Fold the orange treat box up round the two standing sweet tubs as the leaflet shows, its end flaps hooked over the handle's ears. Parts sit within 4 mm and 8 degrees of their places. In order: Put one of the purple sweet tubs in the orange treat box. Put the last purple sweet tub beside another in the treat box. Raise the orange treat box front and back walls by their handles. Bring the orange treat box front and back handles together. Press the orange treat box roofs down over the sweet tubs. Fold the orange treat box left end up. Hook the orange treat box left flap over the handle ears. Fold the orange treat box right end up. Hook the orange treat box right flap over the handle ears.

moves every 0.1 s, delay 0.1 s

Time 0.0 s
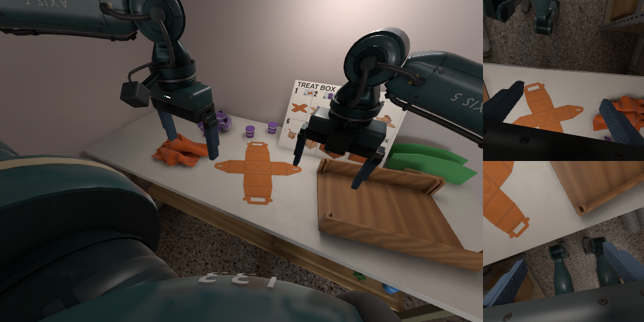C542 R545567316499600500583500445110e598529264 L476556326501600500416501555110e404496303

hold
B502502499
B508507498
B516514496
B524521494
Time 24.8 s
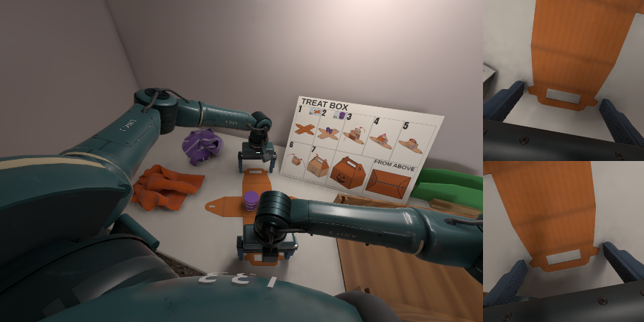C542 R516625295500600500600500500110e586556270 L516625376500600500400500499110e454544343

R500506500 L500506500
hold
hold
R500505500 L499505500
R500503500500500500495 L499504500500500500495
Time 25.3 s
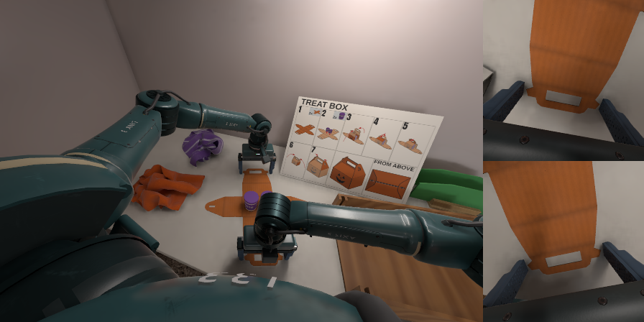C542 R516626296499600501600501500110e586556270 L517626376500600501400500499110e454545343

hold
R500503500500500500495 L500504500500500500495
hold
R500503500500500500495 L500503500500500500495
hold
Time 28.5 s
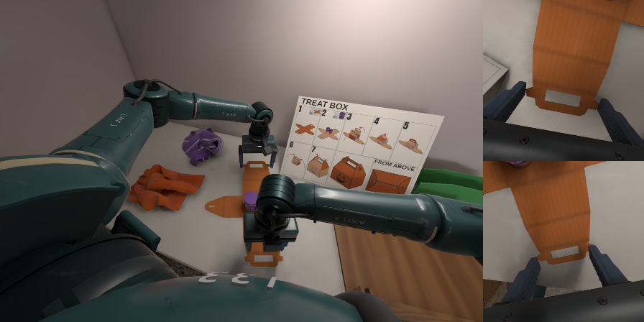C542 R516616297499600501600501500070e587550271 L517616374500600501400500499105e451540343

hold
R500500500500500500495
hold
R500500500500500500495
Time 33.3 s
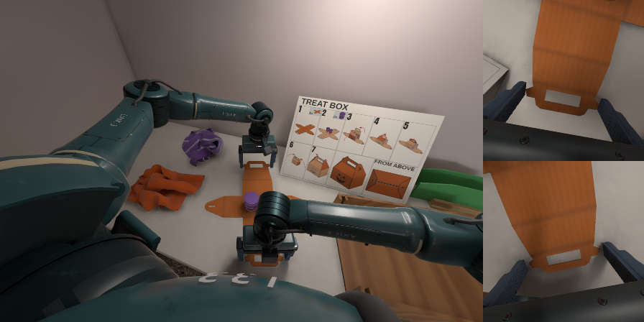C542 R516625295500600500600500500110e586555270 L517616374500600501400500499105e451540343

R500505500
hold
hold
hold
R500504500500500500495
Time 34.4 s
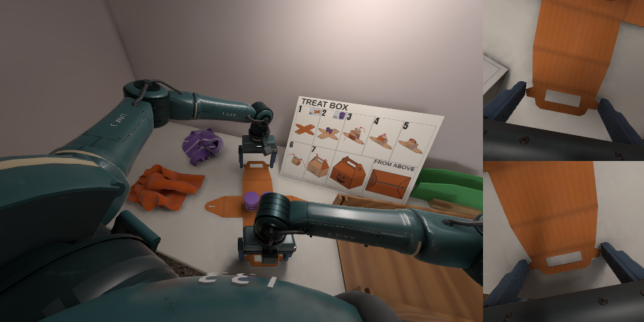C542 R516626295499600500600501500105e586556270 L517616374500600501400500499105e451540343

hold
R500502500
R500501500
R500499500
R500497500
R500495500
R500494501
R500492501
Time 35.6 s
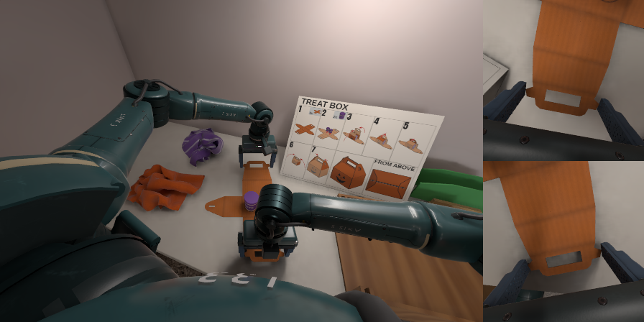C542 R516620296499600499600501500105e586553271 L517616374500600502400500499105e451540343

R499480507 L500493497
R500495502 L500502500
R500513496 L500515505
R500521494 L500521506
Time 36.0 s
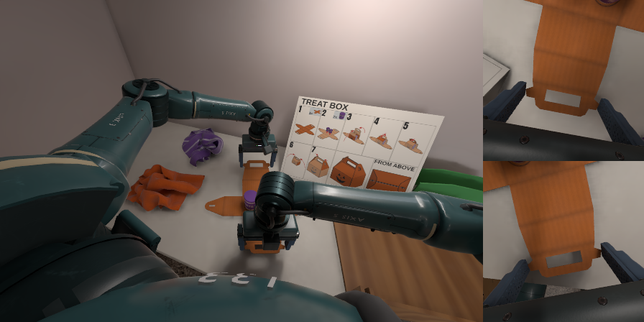C542 R516616297500600500600500500105e586550271 L517616374500600502400500499104e450539343

R500519495 L500519505
R500513497 L500514502
R500508499500500500510 L500508501500500500510
R500504499 L500504501
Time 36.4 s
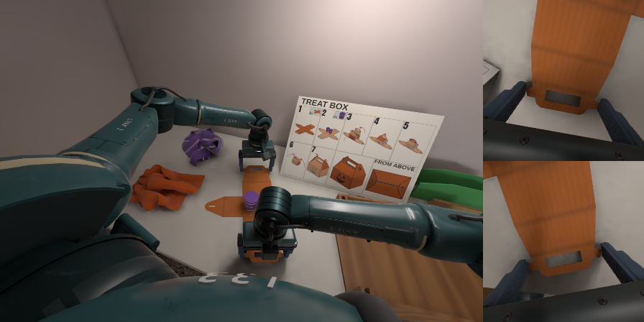C542 R516623295499600500600501500110e586554270 L517623376500600501400500499108e453544343

L500501500
R500500500
R500501501 L500500500
R500506500 L500505500
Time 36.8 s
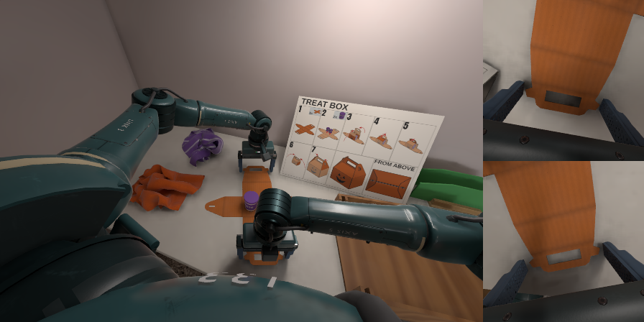C542 R516623295499600500600501500110e586554270 L517623376500600501400500499110e453544343

R500510500 L500510500
R500507500 L500508500
hold
hold
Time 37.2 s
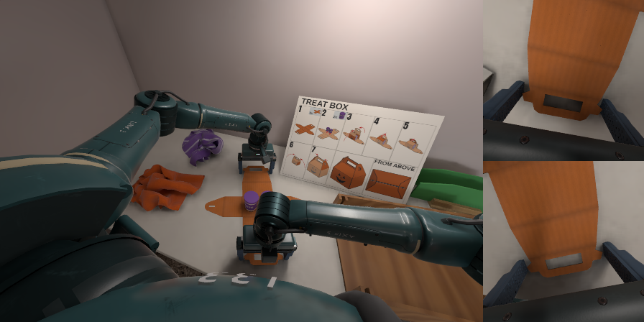C542 R516626295499600500600501500110e586556270 L517626376500600501400500499110e453545343

R500500500500500500495 L500500500500500500495
hold
hold
L500500500500500500495
hold
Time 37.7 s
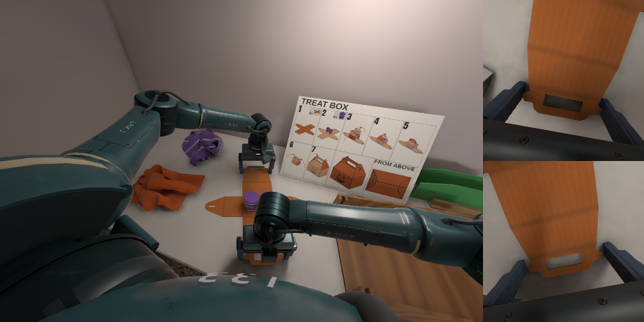C542 R516626295499600500600501500110e586556270 L517626376500600501400500499105e453545343

L500500500500500500495
R500500500500500500495
hold
R500500500500500500495
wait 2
R500493500495500500507 L500497500505500500507
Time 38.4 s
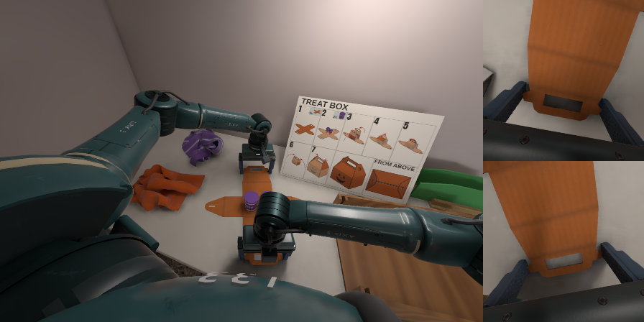C542 R516626295499600500600501500105e586556270 L517626376500600501400500499105e453545343

R500486501490500500500 L500493500510500500500
R500481503489500500500 L500485499512500500500
R500478505491500500500 L499480497510500500500
R500476508499500500500 L500476493
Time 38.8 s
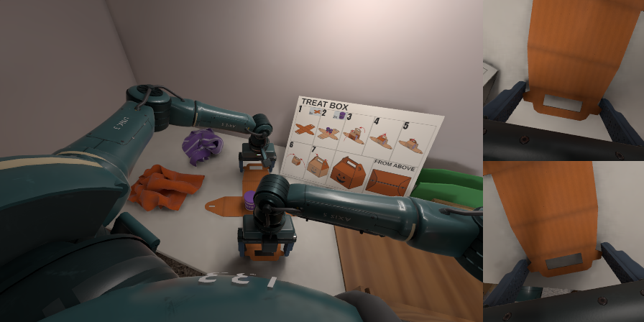C542 R516620296499599486600501500105e584554271 L517622375500599515400500499105e451542343

R499474511507500500500 L500475488497500500500
R500475515514500500500 L500475484490500500500
R500476518517500500500 L500477482486500500500
R500479520519500500500 L500479479484500500500
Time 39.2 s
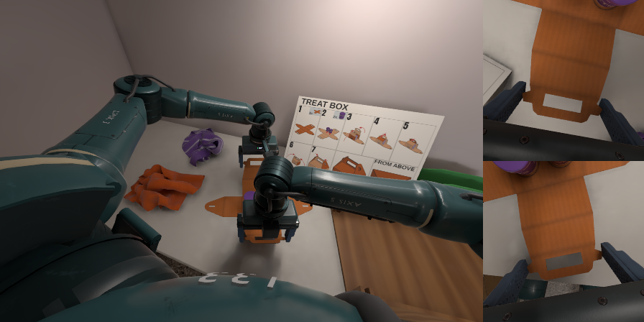C542 R516609301500600499600500500105e585547272 L517611370500600509400500499105e447538343

R500481522519500501500 L500480477483500500500
R500483524519500501500 L500483475483500500500
R500486525518500500500 L501487475483500500500
R500492527518500500500 L500492472483500500500e501499500
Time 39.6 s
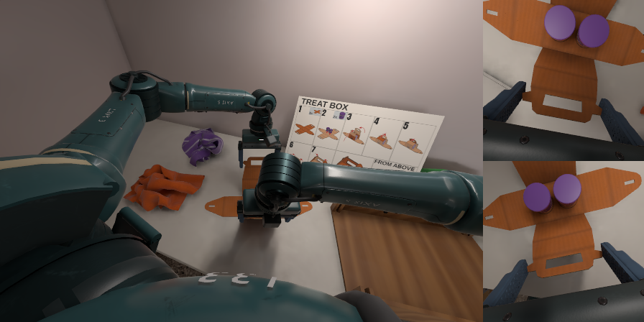C542 R516601312499596529600500500105e587540272 L517603359501598481400500499105e447536343

R500497529517499500500 L500497469484500500500
R500502529515499500500 L500502469485500500500
R500505528514500500500 L500507471485500500507
R500507522512500500500 L500508477489500500500
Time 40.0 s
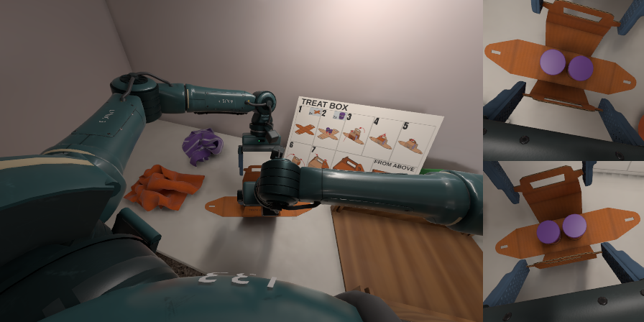C542 R516600323499587549600501501105e587539272 L517601348501593463400501499105e447537343

R500508515510500500500 L500509484493500500500
R500510507506500500500 L500511493
R500513500 L500514500
R500513493497500500500 L500513507503500500500
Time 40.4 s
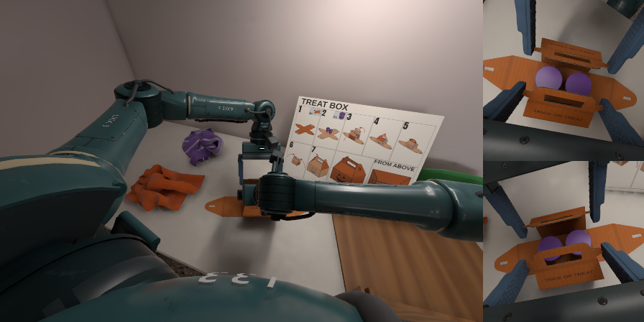C542 R516604328499581559600501501105e586543272 L517606342501589454400501499105e447541343

R500510488493500500500 L500510513506500500500
R500503479490500500500e504502498 L500504522510500500500
R500498470488500500500 L500499531513500500500
R500498466487500500500 L500497535515500501500
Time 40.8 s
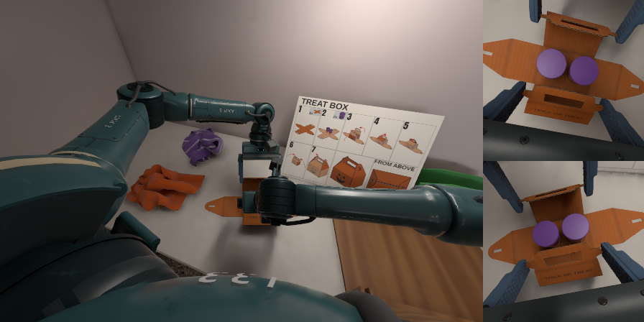C542 R516606321499587550600501501105e587544272 L517608349501593464400501499105e448541343

R500499468488500500500 L500499533514500500500
R500502475490500500500 L500502527509500500500
R500503482493500500510 L500502519505500500510
R500499489 L500495511
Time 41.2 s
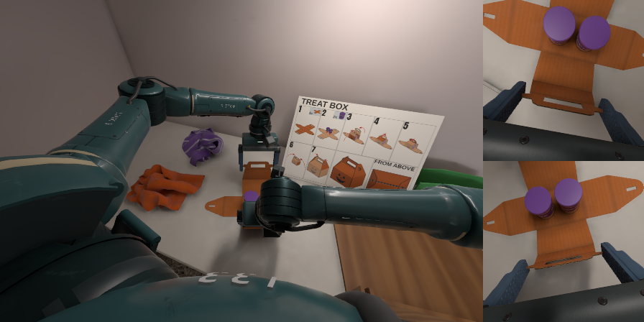C542 R516606309499594535600501500105e588543271 L517608362500598479400500499105e449539343

R500494494 L500487506
L500489502
hold
hold
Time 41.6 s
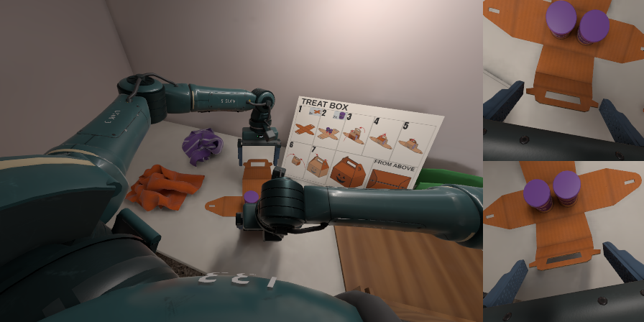C542 R516605307499594534600501500110e589542271 L517605364501598481400500499110e450537343

hold
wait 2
R500500500500518507500 L500500500500481504500e502494500
R500500500500537513500 L500500500500461508500
R500500500500547517500 L500500500500451510500
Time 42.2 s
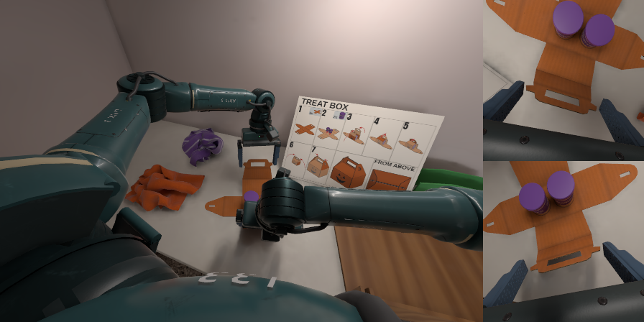C542 R516605307499594534598507482110e589544270 L517605364500598481402497480110e450537343

R500500500500550518500 L500500500500448510500
R500500500500551519500 L500500500500446510500
R500500500500552519460e498527495 L500500500500446511460
R500500500500551519460 L500500500500447511460
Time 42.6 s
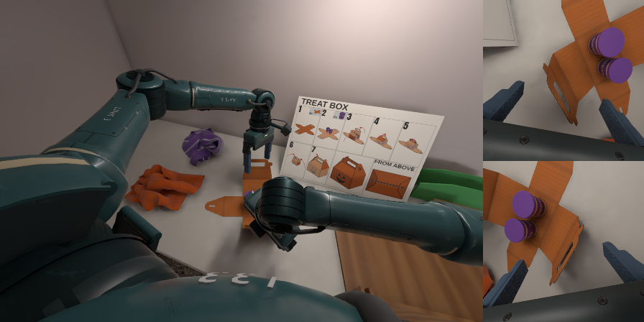C542 R516605307499594534556529422110e589553269 L517605364501598481445484418109e450535343

R501501500499547518460 L499500500500450509460
R507501500498527517460 L493501500498467499460e482498498
R513502500498506516460 L486501500496486489460
R514501500498496516460 L485501499497495484460
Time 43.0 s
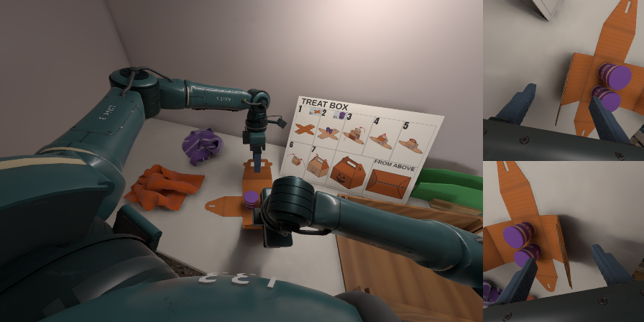C542 R518605307492594533500533406075e591563265 L515605364508598480501479402073e447534343

R512501500498494516460 L488501498497496483460
R508500500498494516460 L492500499497496483460
R505500501497494517460 L495500500497496483460
R502500501497495517460 L498500500497496482460
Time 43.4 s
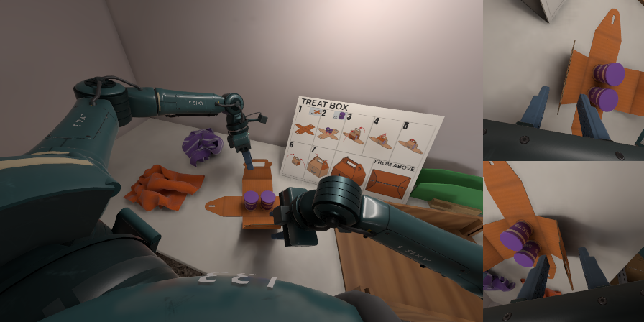C542 R523605307464589527501529404035e604569251 L510605364536590477501474403033e428539338

R501500500498495515465 L500500500497496484467
R500500500499497510500 L500500500499497490500
hold
hold
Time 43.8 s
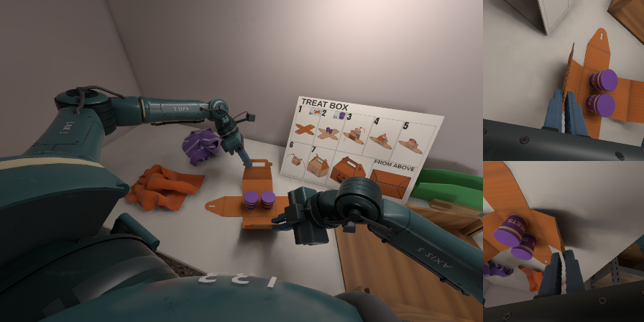C542 R523605307450583524500528404003e607572246 L510605364550583477501473404002e422541335

hold
R499495507505500499500 L501495494495501500500
R499491515510500499500 L502491488490501500500
R500489520513500499500 L501490482487501500500
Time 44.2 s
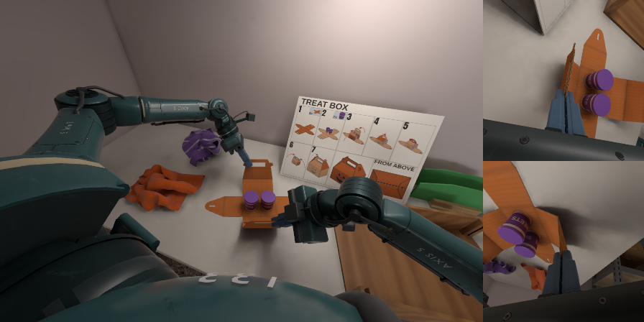C542 R523604309450582528500532405001e607572246 L510604362550582472500468405001e422541335

R500490522513500500500 L501491478486500501500
R500494522513500500500 L501494477487500501500
R500497521512500499500 L501497479488500500500
R499499517508500499500 L500499483491500500500
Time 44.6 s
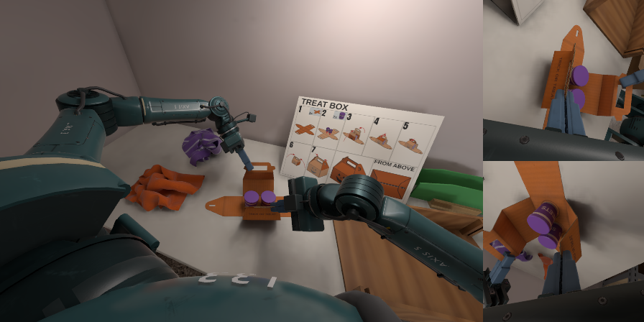C542 R523600318450575543500549413001e606573246 L510600354550575457500451413001e423542335

R499500512504499500540 L500500488
R499499509502498502540 L500501493500500500500
R500498508501498503540 L500501497504500500500
R499498509500497504540 L500500498507500500500
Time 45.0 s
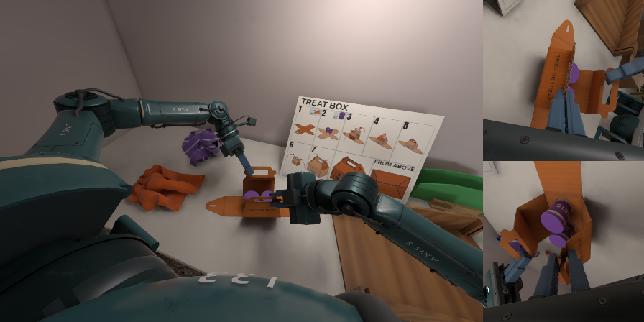C542 R523600323448572547500554416020e605573247 L510600349550573454500447415001e422542335

R498499509500497505540 L500500498510500500500
R498499509500496506540 L500500498513500500500
R498499509500496506540 L500499497516500500500
R498498510500496506540 L500499497516500500500
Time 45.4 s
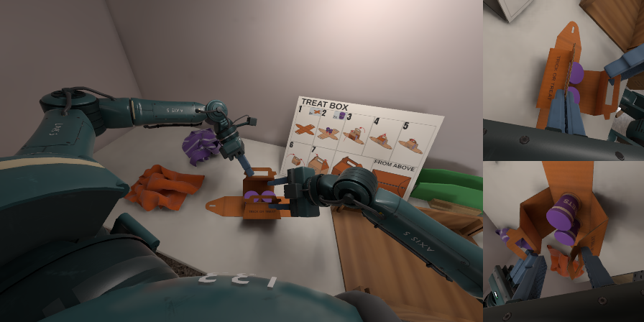C542 R522599327440568543500554416056e604574248 L510600348550580467500462408001e418541333

R498497509500497506540 L500499498516500500500e491493495
R499496509500497505537 L500500499514500500500
R500494509500497504500 L500500499512500500500
R501495510498499502500 L500500499509500500500
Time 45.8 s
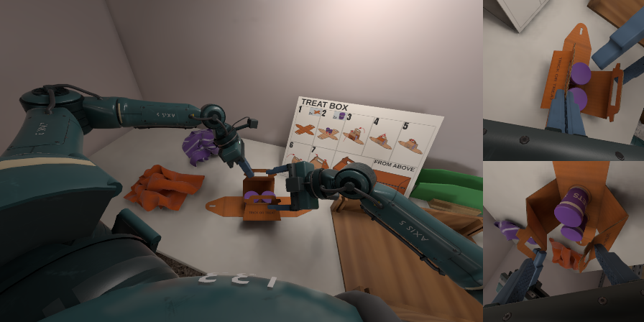C542 R521598331433563540500554416092e602575249 L510600347550585486500484401001e414539330

R501496509497500501514 L500500499505500500500
R500497506498500500500
R500500503498500500500 L500500500501500500500
R500503504492500500500
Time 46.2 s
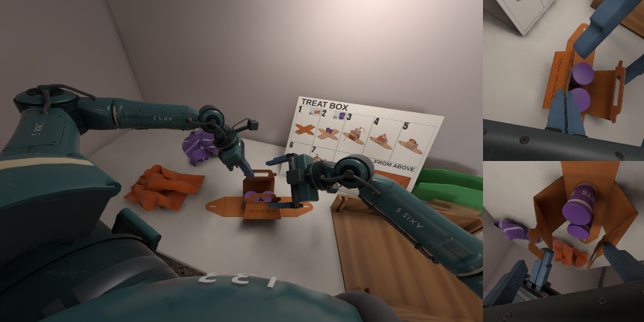C542 R521596334432563538500551414110e601573252 L510600347550586492500491400001e412538329

R500504506486500500500
R500505506483500500500
R500506504482500500500 L500500501
R500507502482501499500 L500500502
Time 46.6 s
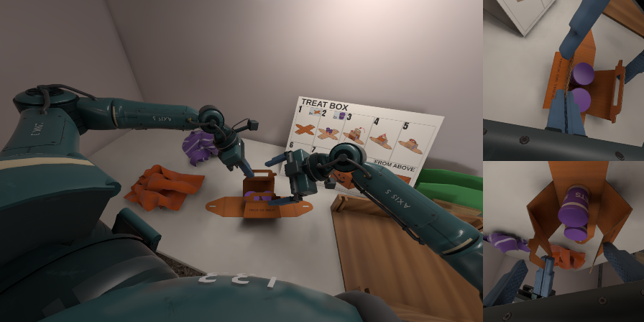C542 R521598336432569523500532405110e597570257 L510600347550586493501491400001e412538329

R500508500482501499500 L500500503500500501513
R500509497482500500500 L500501504
R500508495484500500500 L500500505500500500517
R500505497490500500500
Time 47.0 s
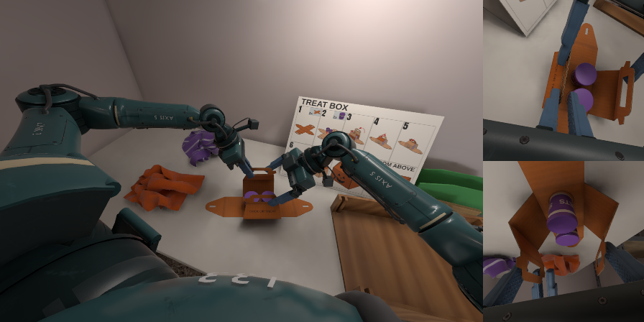C542 R521602336432573504500506400110e590567264 L510600349550587493501491400018e413538330

R500501499497500500490 L499499500500500500534
R500500500500500500490 L492495498
R500500500500500500490 L484491496501500499500
R500500500500500499490 L476492490503500498500
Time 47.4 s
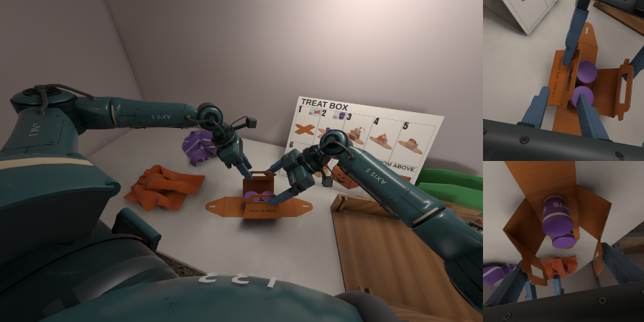C542 R521602335432573500500500400098e587566266 L508599349550586493501491400045e411538329

R500501500500500500490 L472496484503500498540
R500501500500500500490 L475504480503500498536
R500501500500500500490 L482513480503500498500
R500501500500500500490 L491520484
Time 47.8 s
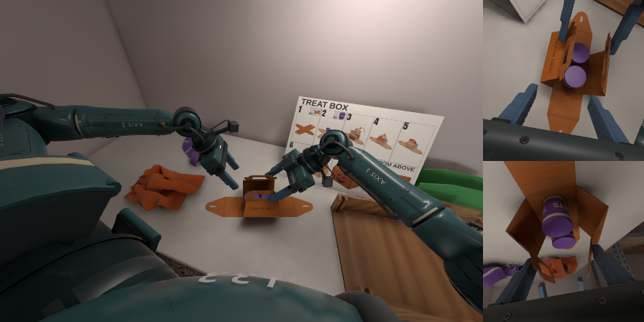C542 R521602335432573500500500400078e587566266 L497599342553585497501496400078e400539319

R500501500500500500490 L497521488502501499500
R500502500500500500490 L500520491
R500502500500500500490 L501517494501500499500
R500502500500500500490 L502510497
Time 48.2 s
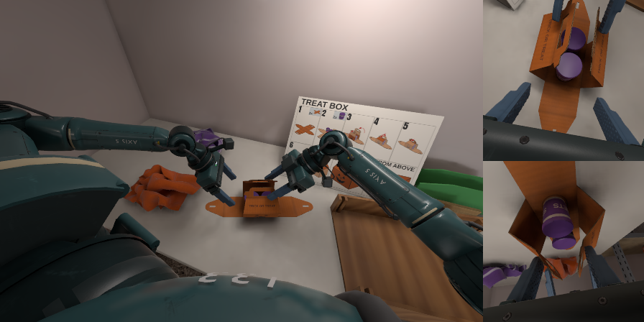C542 R521603335432573500500500400058e587566266 L496607337554584499500499400092e397540315

R500502500500500500490
R500501500500500500490
R500501500500500500490 L500500500
R500501500500500500490
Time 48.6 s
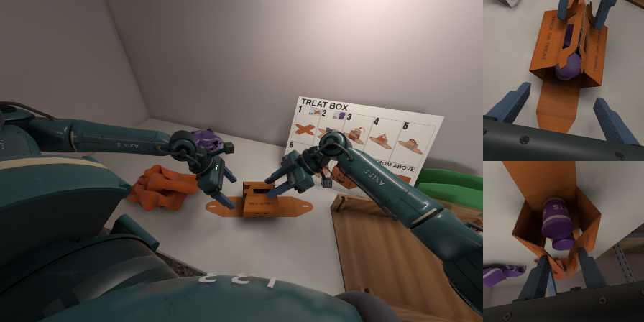C542 R521603335432573500500500400038e587567266 L496609336554584499500499400092e398541316

R500501500500500500490
R500501500500500500490
R500500500500500500490
R500500500500500500490
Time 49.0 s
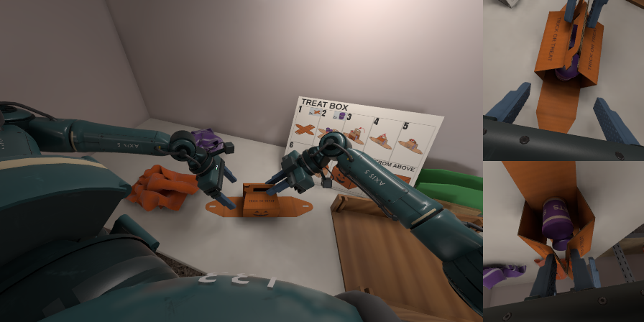C542 R521604335432573500500500400019e587567266 L496609336554584499500499400092e398541316

R500500500500500500491
R500501501500500500494
R500501501500500500495
hold
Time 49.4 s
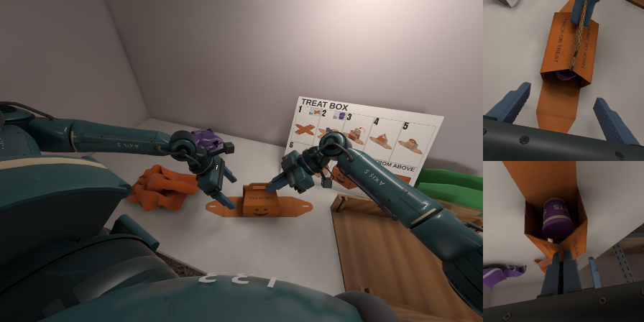C542 R521604335432573500500500400003e587567266 L496609336554584499500499400092e398541316

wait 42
L495508500500500502500
L491517500500499505500
L490525500500499507500
L492528500501500507500
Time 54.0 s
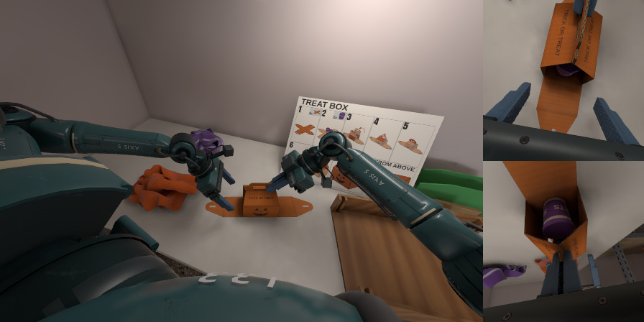C542 R521604335432573500500500400003e587567266 L494613336551586500500499400092e398541316

L494525500501500506500
L498519500500499505500
L500513500500499503500
L500510500
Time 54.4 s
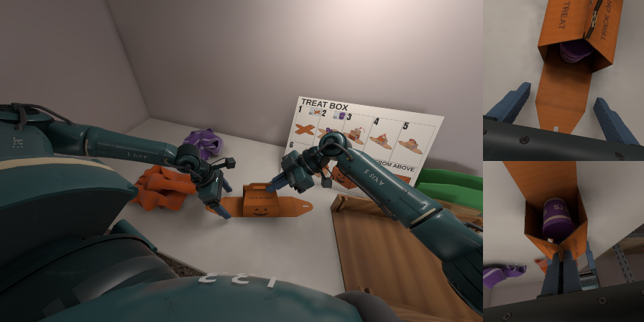C542 R521604335432573500500500400003e587567266 L492623336543590501501500400092e401543320

L499508500
L500507500
hold
R500501500
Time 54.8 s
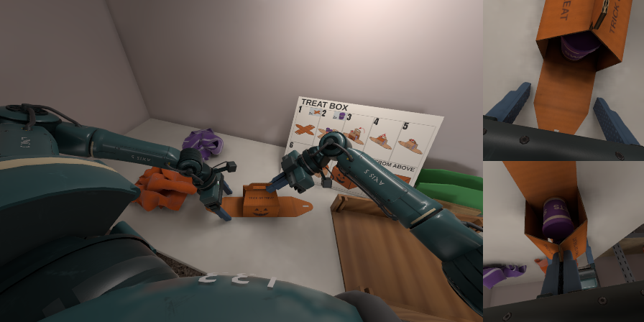C542 R521604336432573500500500400003e587567266 L492626337543590501501500400092e402543321

hold
hold
hold
L500504500
L500503500500500500495
